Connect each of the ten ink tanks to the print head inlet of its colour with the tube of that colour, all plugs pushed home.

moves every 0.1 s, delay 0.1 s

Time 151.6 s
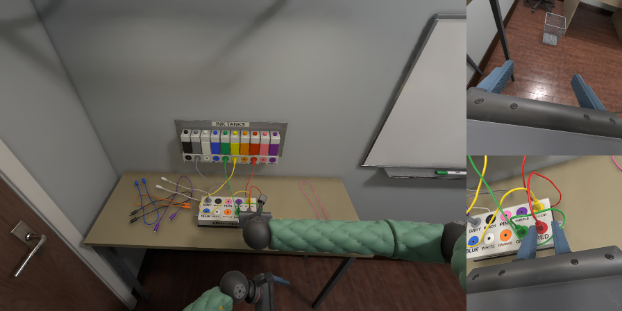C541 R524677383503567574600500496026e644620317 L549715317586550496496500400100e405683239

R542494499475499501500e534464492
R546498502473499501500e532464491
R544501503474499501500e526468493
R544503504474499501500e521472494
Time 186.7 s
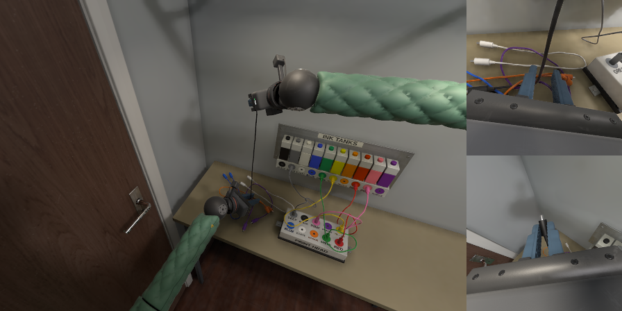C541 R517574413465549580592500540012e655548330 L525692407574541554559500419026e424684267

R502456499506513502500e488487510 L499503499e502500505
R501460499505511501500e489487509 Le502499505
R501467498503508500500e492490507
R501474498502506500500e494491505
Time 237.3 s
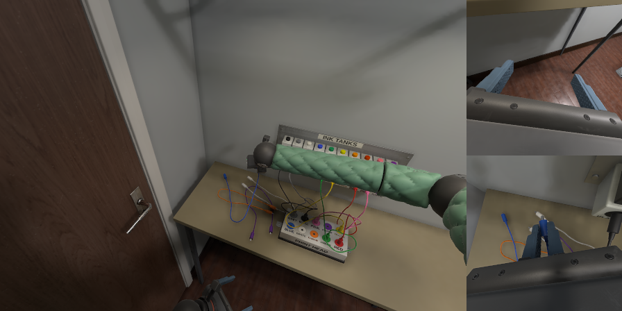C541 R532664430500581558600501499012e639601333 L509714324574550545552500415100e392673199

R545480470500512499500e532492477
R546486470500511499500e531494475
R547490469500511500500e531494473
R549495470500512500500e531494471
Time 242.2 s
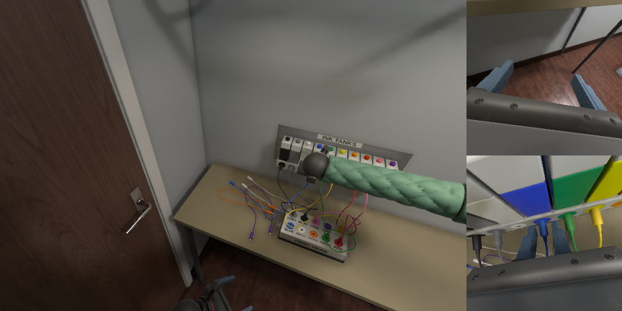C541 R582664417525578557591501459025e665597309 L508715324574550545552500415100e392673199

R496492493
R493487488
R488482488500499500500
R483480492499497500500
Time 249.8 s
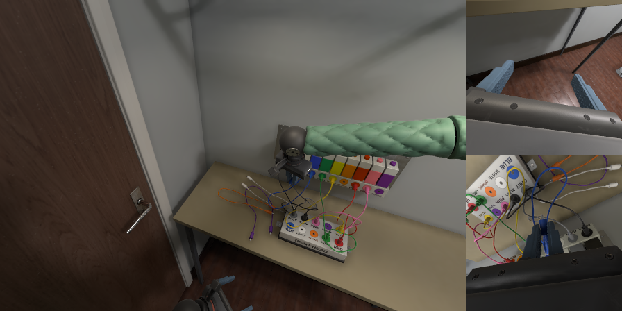C541 R557649392519595525421500562013e657557330 L509714324574550545552500415100e392673199

R506508470515481490500
R502511470516480491500
R498513472517480493500
R495514474518481494500
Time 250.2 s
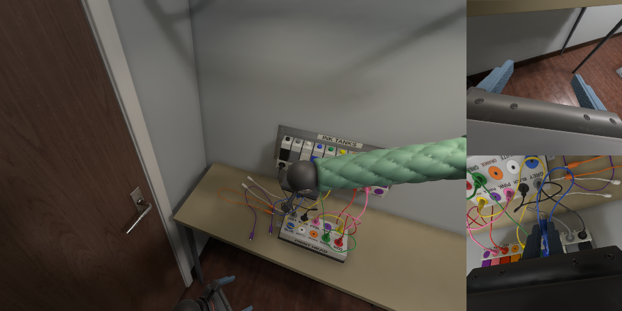C541 R560654380520583552407500536013e662561324 L509715324574550545552500415100e392673200

R492515475519481495500
R490516477520481496500
R488517480520482498500e509537482
R487518482519482499500e511541477
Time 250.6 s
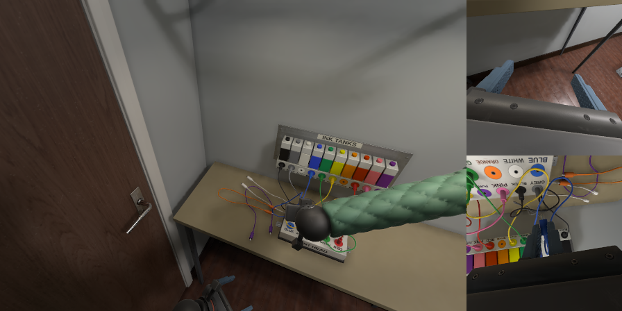C541 R556661370507564576400500509013e665572319 L509715324574550545552500415100e392673200

R492522490517485500500e512541473
R497524501514489501500e509533477
R502525509508493501500
R505523514
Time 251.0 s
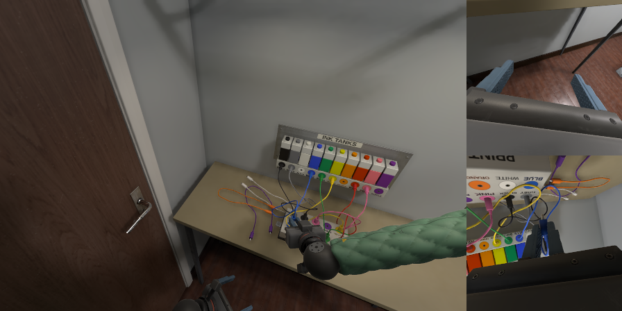C541 R554671368491546588401500490013e668586311 L508714325574550545552500415100e392673200

R506520514
R505516511
R503510507
R502505504
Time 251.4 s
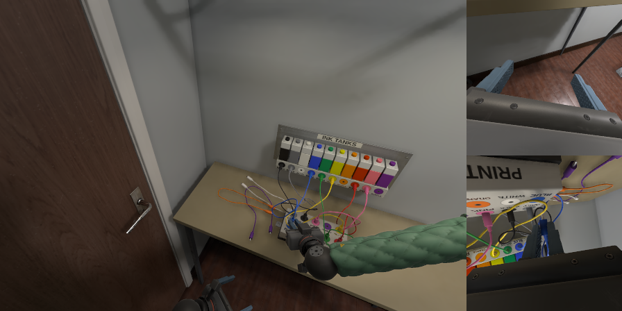C541 R556679372490545588401500488013e667588310 L508715325574550545552500415100e392673200

R500502501
hold
hold
hold
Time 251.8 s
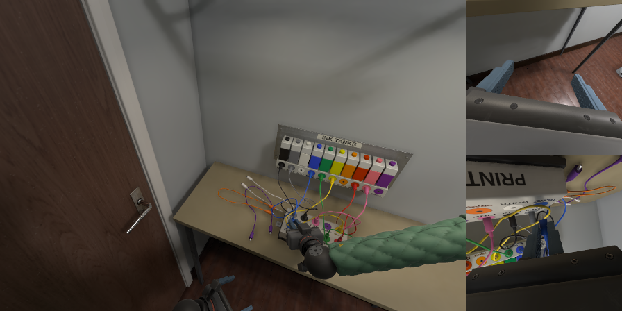C541 R557681374490545588401500489013e667589311 L508715325574550545552500415100e392673200

hold
hold
R498498500
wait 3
R502504504500500499500
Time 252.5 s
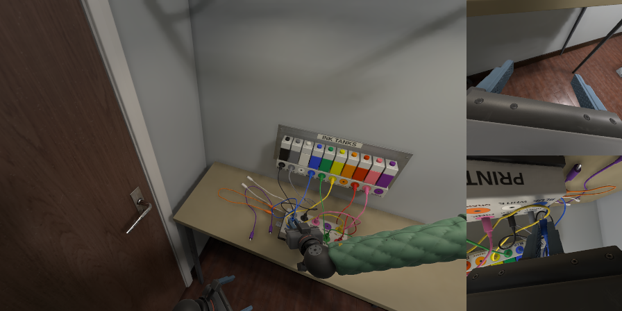C541 R556681374490545588401500489013e667589311 L508715324574550545552500415100e392673200

R504509508499500498500e496499506
R503510507e495501506
R500507502e496502504
R498504497
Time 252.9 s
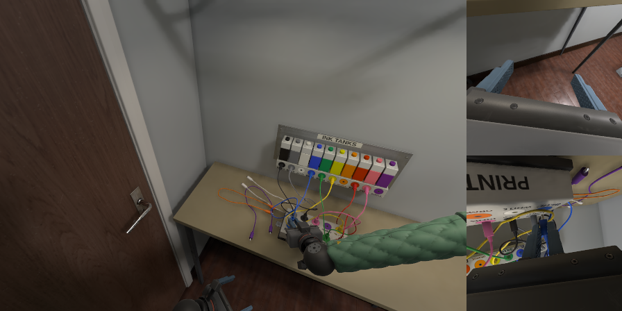C541 R558685377490546588401501489013e666589312 L508714324574550545552500415100e392673200

R496500495
R494499491
R491499488
R492499490
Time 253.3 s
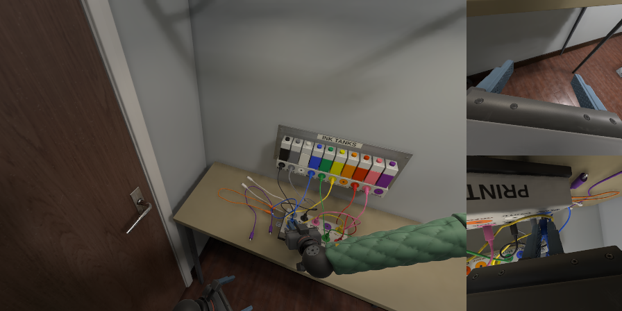C541 R556686374491546588401501489012e665591313 L508715324574550545552500415100e392673200

hold
R501499502
R505499507
R504499506
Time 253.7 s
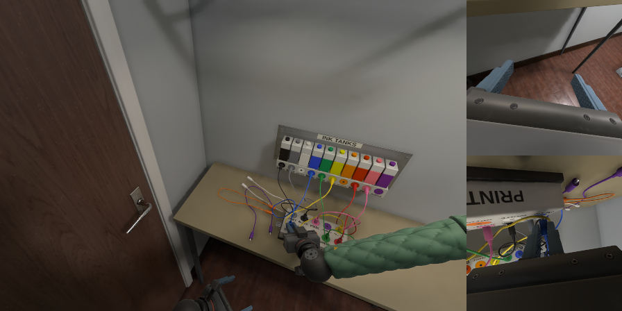C541 R556685374490546588401501489013e665591313 L508715325574550545552500415100e392673200

hold
hold
hold
R500497500
hold
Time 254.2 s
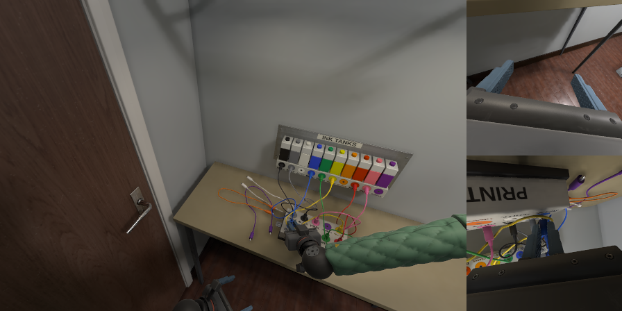C541 R556686375490547588401501489012e665590312 L508715324574550545552500415100e392673200

R500500500
R499504499
R499507499499500500500
R499511498497500500500
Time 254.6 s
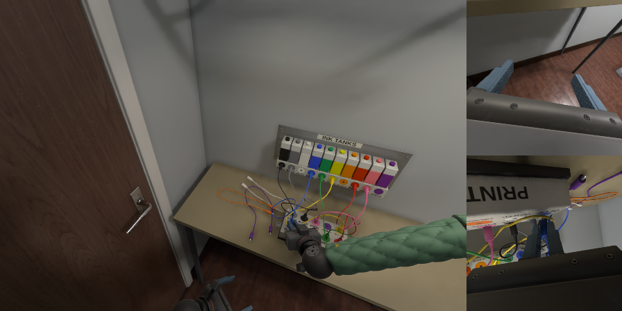C541 R557686375491546588401501489012e665591312 L508715325574550545552500415100e392673200

R500512499
R500508499
hold
hold
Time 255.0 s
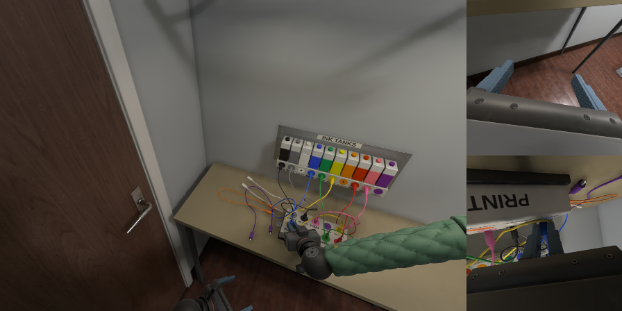C540 R557688375490546588401501489012e665592313 L509715325574550545552500415100e392673201

R500501499499500500500e498498504
R500498499500500500500
hold
R500497500500500499513
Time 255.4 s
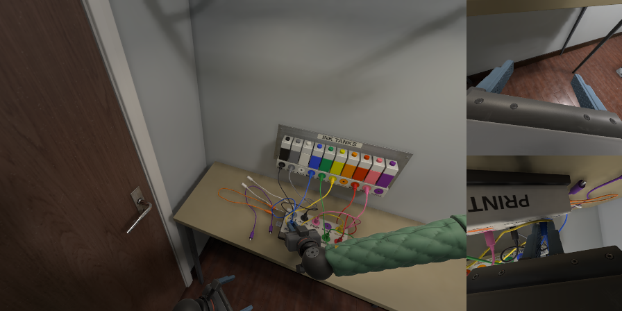C541 R557687375490546588401500488012e665591313 L509714325574550545552500415100e392673200

hold
hold
hold
R499498497
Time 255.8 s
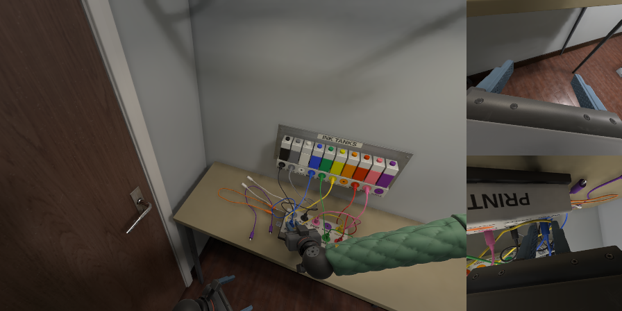C541 R557687375490547588401501488025e665591313 L508714324574550545552500415100e392673200

R499494493
R500487488
R500480488
R500474490
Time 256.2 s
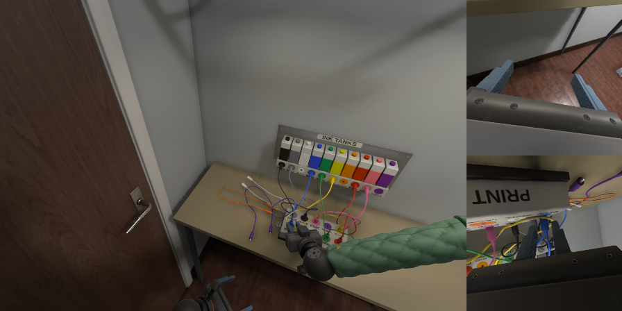C541 R557684372490547588401501488025e667589310 L508714324574550545552500415100e392673200

R500465490e509483494
R500457488e512478492
R500456487e513478490
R500457488e512480489
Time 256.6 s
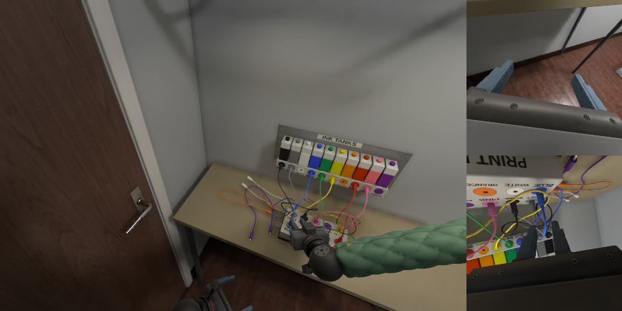C541 R557669368490547588401501488025e672581306 L508714325574550545552500415100e392673200

R500462490e510483490
R500470491e507487492
R500478494e505489495
R499486496
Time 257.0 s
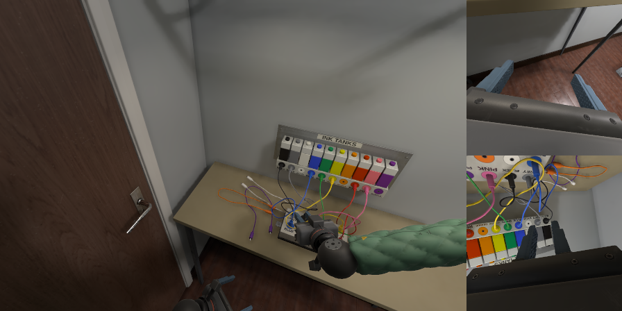C541 R558655364490547588401501488025e676575303 L508715325574550545552500415100e392673200

R499492498
hold
hold
hold
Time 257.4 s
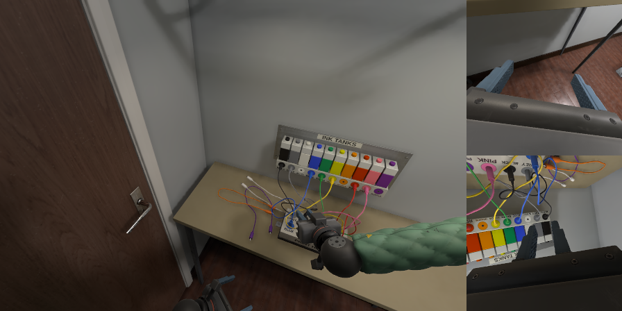C541 R558652363490547588401501488025e676574302 L508715325574550545552500415100e392673200

hold
R498501503500502502500
R496504510498505504500
R494507517496507505500
R491509524495510507500e484505524
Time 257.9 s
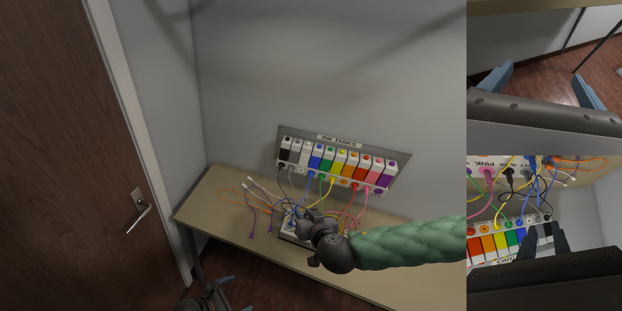C540 R557654366492548587400497493025e675575304 L508715325574550545552500415100e391673200

R488510529495513510500e479507529
R485510532494515512500e475508531
R481510533494517513500e472510533
R477509533493518514500e468512534
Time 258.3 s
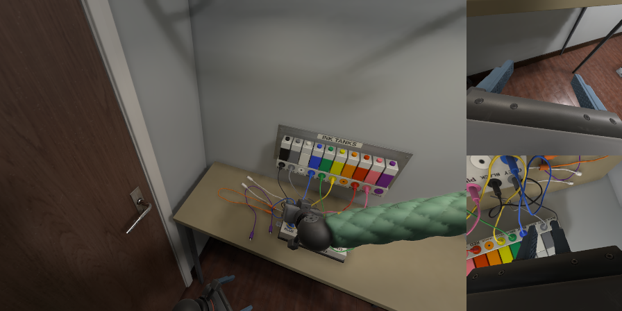C541 R551659381503556583404480517025e664579319 L508714324574550545552500415100e392673200

R475509531493519515500e468512532
R474506527493519514500e468510530
R473504524493518513500e468512527
R474503519494516512500e471511523
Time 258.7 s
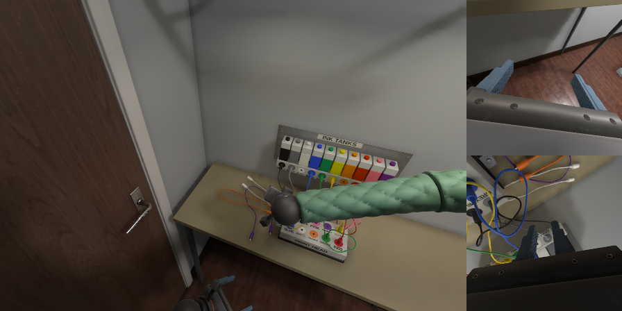C541 R541663393512566575418464544025e651584331 L509715324574550545552500415100e392673199

R478502514495513510500e475507519
R483500509497510507500
R488499506498506505500
R494499502499503502500
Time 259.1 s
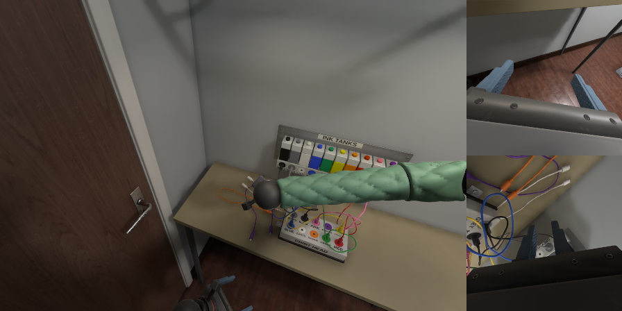C541 R534664398515571569430458558025e644586336 L509714324574550545552500415100e392673199

hold
hold
R500499499
hold
hold
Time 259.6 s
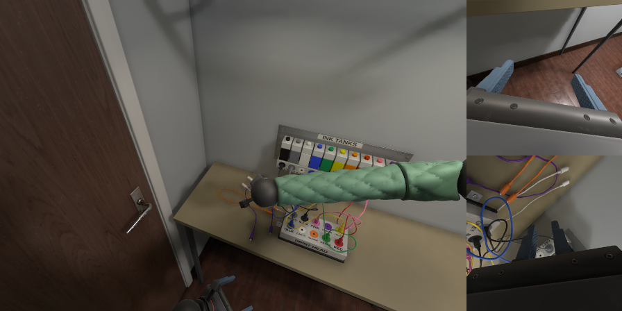C541 R533664398515571568431458559025e642587337 L509714324574550545552500415100e392673199

R500499499
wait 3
R500499499
R501501501498503501500e497499503
R502505504496508503500
R502508507494513505500e490502507
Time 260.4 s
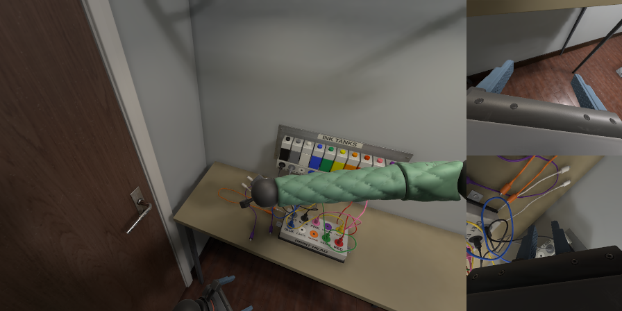C541 R534664399517573567433458562025e641587337 L509714324574550545552500415100e392673199

R502512508492517506500e485502510
R502513509490522507500e483501512
R500514508488526509500e481504512
R498512508487529509500e479506512
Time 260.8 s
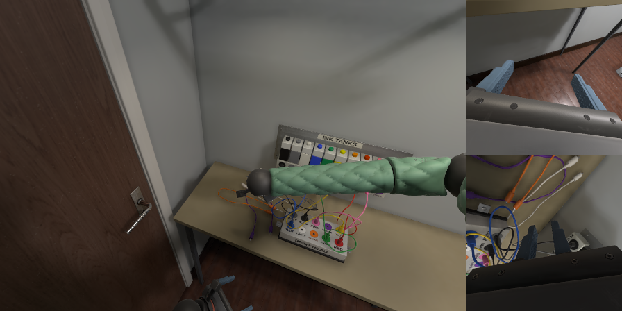C541 R535671403525583550458462583025e635588342 L509714324574550545552500415100e392673199

R495510505487530509500e477505513
R492508503486531508500e476505513
R489504501486530507500e476506512
R487501499487527507500e479506510
